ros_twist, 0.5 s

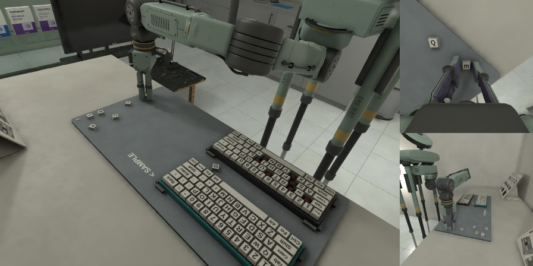R 628 -323 31, 0 0 -100, -67 -75 0, 26. Camera 949 334 440, -51 -59 -62, -79 60 8

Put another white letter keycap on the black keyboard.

twist: {linear: {x: 0.000, y: 0.000, z: 0.000}, angular: {x: 0.00, y: 0.00, z: 0.00}}
gripper: {position: 0.013}
